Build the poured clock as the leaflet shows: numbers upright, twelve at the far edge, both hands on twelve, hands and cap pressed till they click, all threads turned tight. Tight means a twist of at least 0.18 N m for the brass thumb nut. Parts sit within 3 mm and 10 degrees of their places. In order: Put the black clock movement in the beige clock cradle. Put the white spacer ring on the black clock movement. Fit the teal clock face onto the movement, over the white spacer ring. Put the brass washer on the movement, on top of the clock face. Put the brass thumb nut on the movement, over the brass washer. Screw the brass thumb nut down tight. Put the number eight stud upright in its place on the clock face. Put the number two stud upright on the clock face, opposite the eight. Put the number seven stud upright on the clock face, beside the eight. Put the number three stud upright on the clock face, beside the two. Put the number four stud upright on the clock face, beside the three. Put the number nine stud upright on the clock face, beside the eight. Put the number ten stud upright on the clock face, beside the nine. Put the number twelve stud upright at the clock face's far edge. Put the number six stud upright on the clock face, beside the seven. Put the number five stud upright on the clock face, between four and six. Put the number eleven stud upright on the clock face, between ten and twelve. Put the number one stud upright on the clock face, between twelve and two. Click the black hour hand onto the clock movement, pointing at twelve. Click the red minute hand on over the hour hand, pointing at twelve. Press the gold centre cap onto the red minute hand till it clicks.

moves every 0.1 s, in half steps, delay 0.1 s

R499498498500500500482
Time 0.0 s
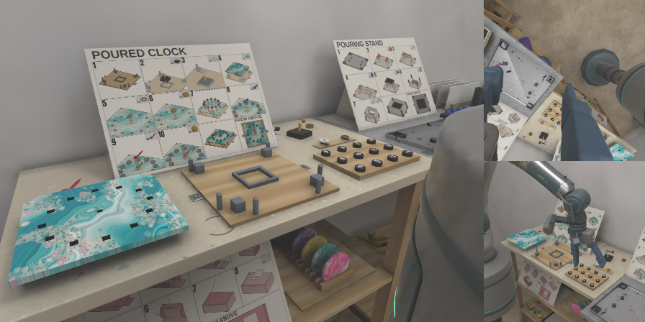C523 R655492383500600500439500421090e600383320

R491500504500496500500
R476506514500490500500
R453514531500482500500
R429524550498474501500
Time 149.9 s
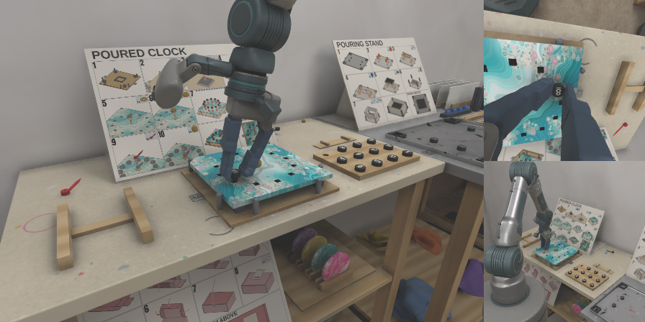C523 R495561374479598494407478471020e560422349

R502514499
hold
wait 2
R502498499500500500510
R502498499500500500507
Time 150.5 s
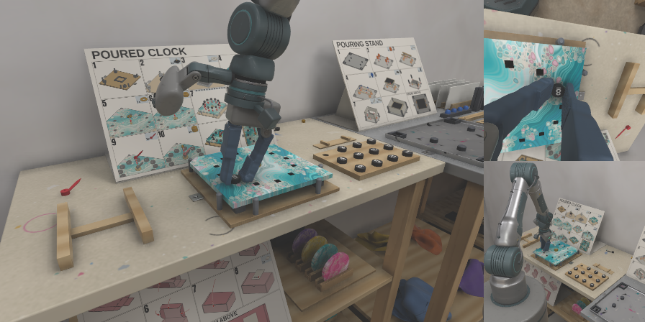C523 R496563374479597494407478470020e559424350

hold
hold
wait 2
R502500499
R500496498
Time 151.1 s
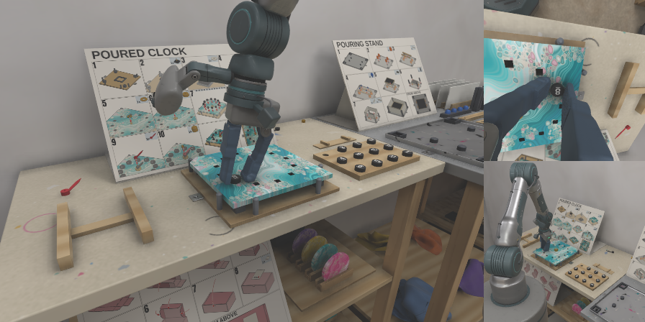C523 R495563374479598494407478471025e559424350

R500486498
R504476501500500502505
R522470510
R548472523500500500500
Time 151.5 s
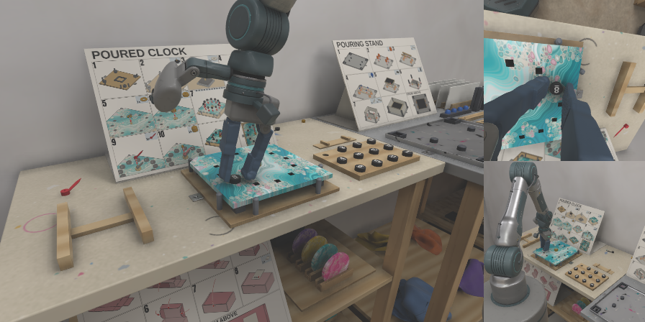C523 R495561373479597494407478470027e560422349

R575476538
R595484549
R602490559
R600496567500500498500
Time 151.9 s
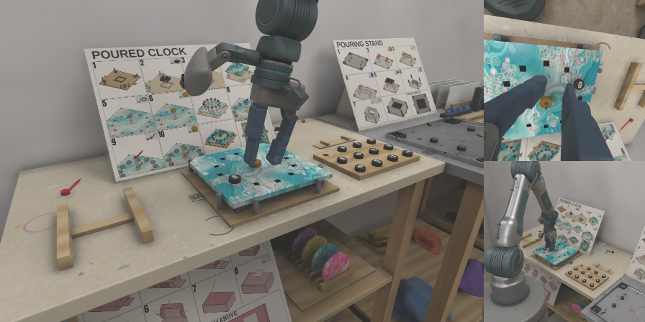C523 R509556381478597494407477470031e569417353

R597500572
R594502576
R592506575501500496500
R592510575
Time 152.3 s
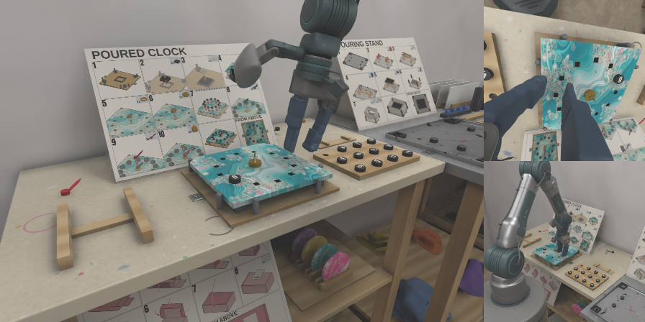C523 R529556397478597494407477470031e580415361

R590514577
R590516577
R590516577
R584514573
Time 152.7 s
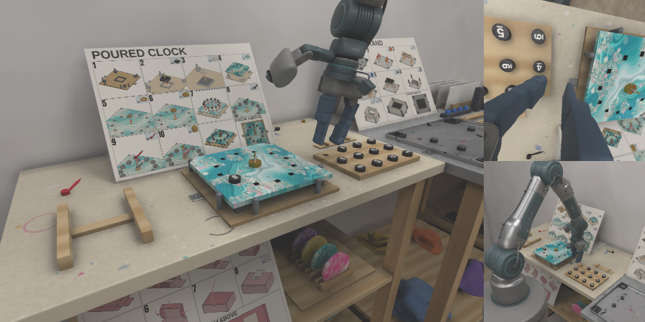C523 R548559413479598493407478470031e589417372

R565512554
R541508533
R519502515
R507500504
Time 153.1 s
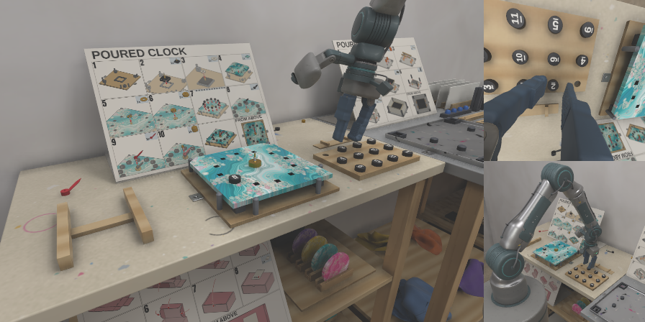C523 R562562426479598494407478470031e596421380

hold
hold
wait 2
R499496496
R497496495
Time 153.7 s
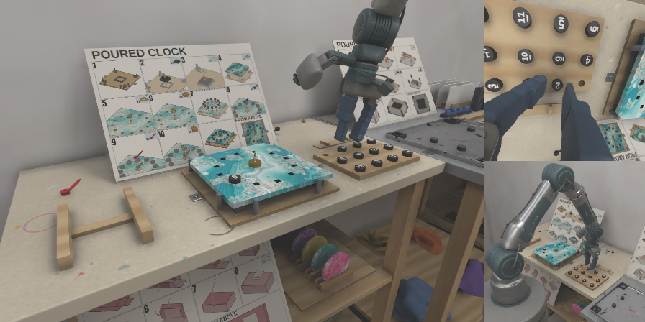C523 R563562427480598494407479470031e596421380

hold
hold
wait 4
R499506498500500500496
R496514499
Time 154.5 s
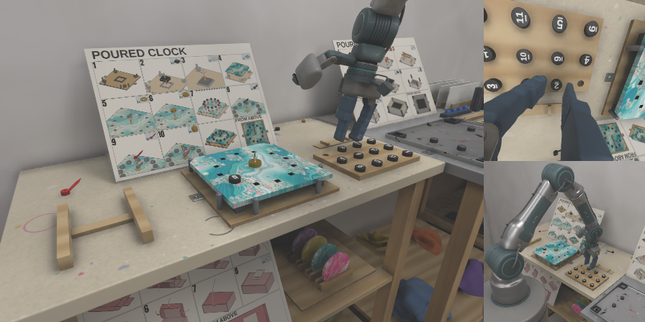C523 R562562426480598494407479470031e596421380

R496524501
R498526501
R498520500
R500510498
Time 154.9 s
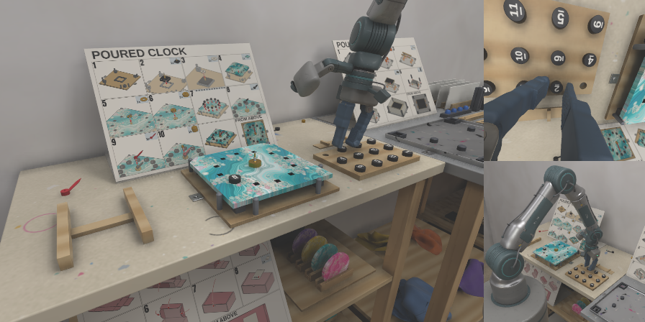C523 R562567427480598494407479470027e595424383

R501506496
R503506497
hold
hold
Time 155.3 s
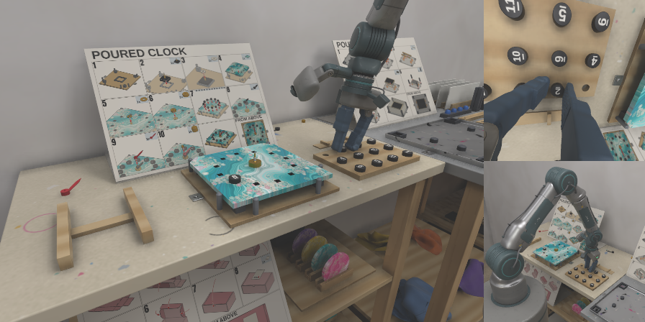C523 R562569427480598494407479470027e594426384

R499502498500500500474
hold
hold
R500502498
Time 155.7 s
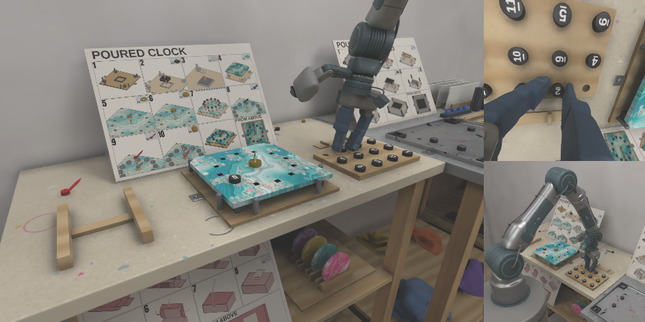C523 R562569427481598494407480470026e594426384

hold
hold
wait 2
R500494498
R500486498
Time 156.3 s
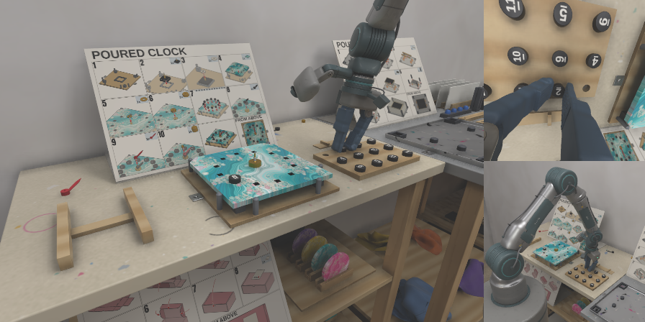C523 R562569427480598494407479470020e594426384

R500474498
R497464495
R480462489
R459462481
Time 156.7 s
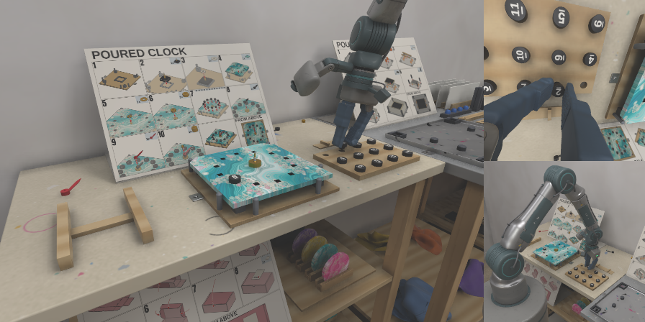C523 R562565427480598494407479470020e595423382

R427466469
R401468458500500502500
R386472454
R383474456499500504500
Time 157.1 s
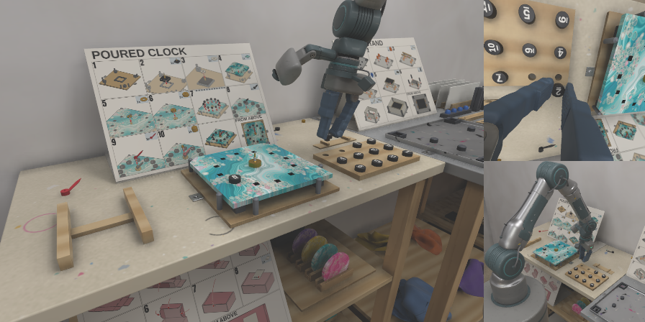C523 R548558421481598494407480471020e589419375

R385484456
R391494460
R414502466
R442506475
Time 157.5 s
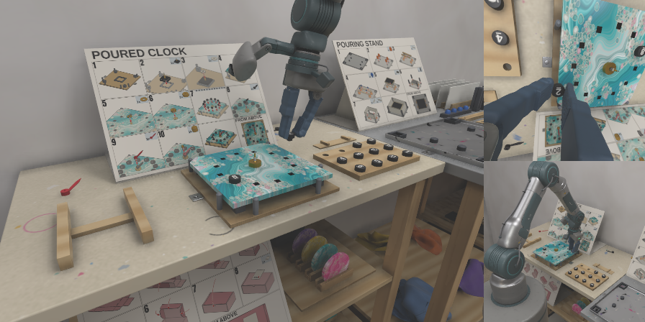C523 R523555412480598494407479471020e577421368

R474504487499502504500
R493500496
hold
hold
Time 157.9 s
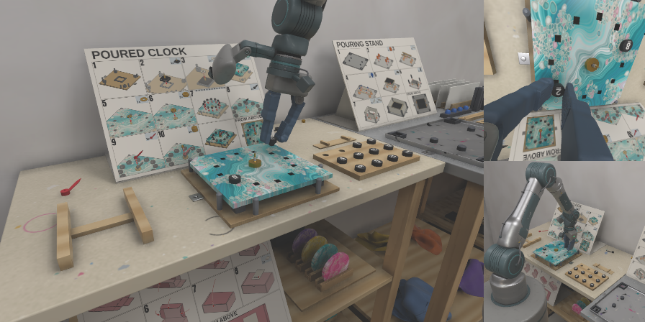C523 R516556409478597493407477472020e573422367

hold
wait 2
R502498500
hold
R502498499
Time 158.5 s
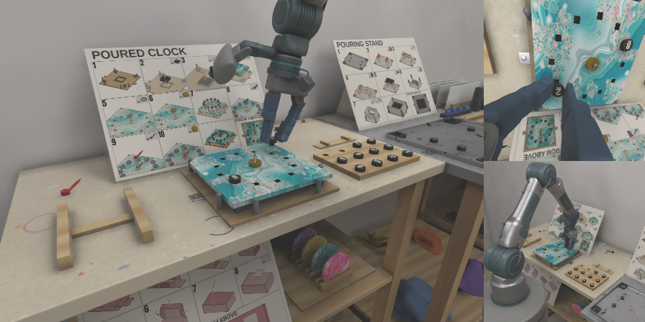C523 R516556409478597493407477472020e573423367

hold
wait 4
R499508496
R499518496
R499524496
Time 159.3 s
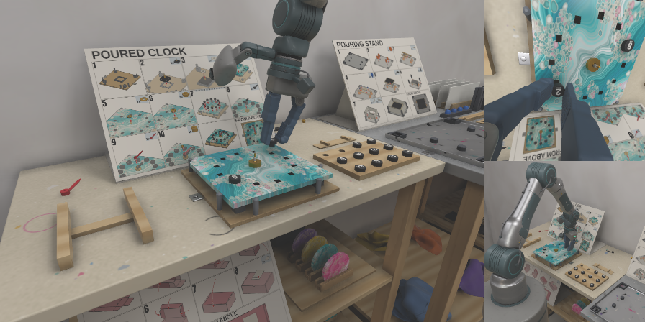C523 R516558409478597493407477471020e573423367

R499524496
R501520496
R502512499
R502512499
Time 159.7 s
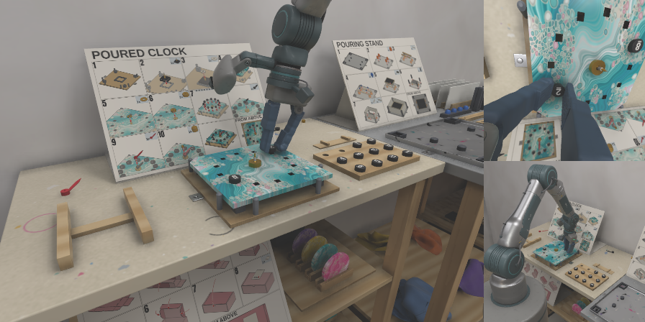C523 R516561408478597493407477471020e571425369

hold
R500500498
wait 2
R500498498
R500498498500498500510
R500496498500498500507
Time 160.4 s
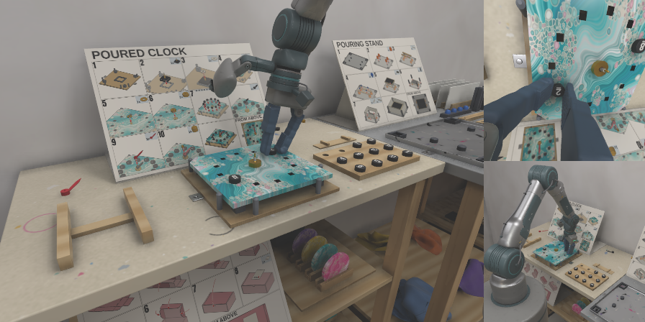C523 R516563408478597493407477472020e571426369

hold
hold
R502500499
hold
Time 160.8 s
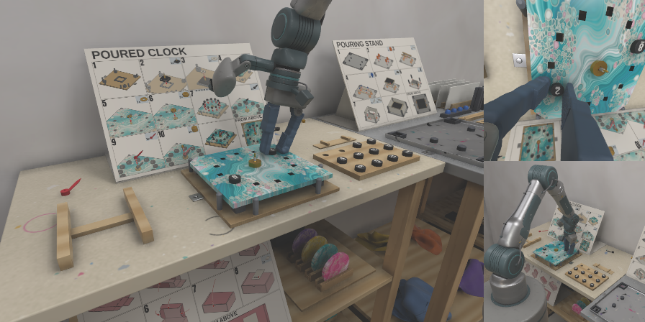C523 R515563408479597493407477471026e571426369

hold
R500498498
R500494498
R500484498
R504474499502498500504
R527472507502486500500
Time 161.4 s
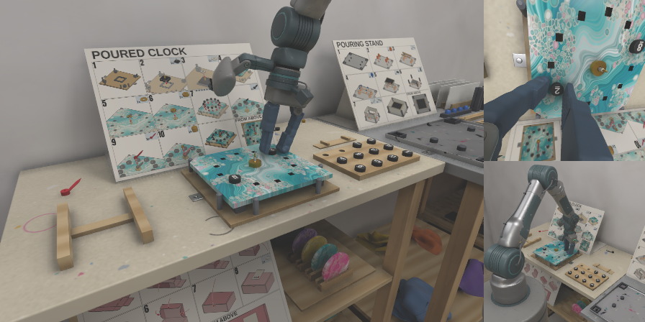C523 R515562408479597493407478471027e571426369

R555476518500474500500
R585484532500460500500
R606494539500450498500
R615504542500448498500
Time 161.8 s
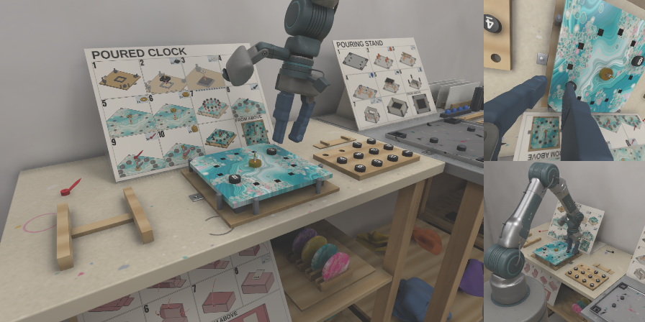C523 R526557412480597490414478454031e578422370

R617510542500450498500
R617512542500450498500
R617512542501450496500
R618512541501450496500
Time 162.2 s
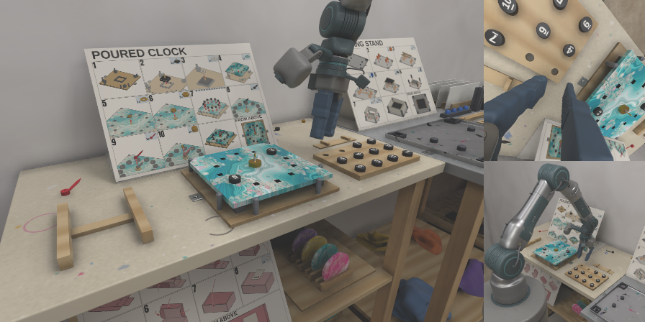C523 R550559422485598484437478425031e589423379

R612510537501454496500
R590508527500464498500
R560504517500476498500
R527502507501488496500
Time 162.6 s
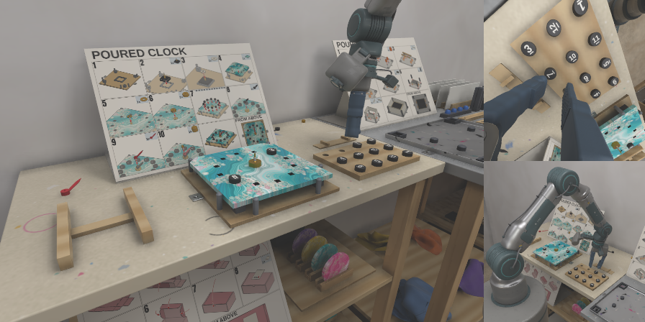C523 R572561431491598481465479409031e599425385

R508498502
R500498498
hold
hold
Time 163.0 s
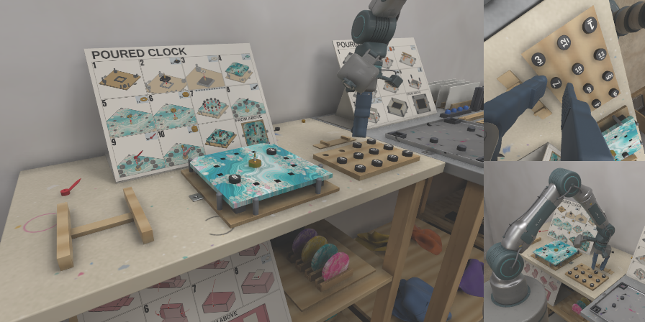C523 R576562432493598481469480407031e600426386

hold
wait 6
R499506498500498500496
R499516496500498502500
R499524496
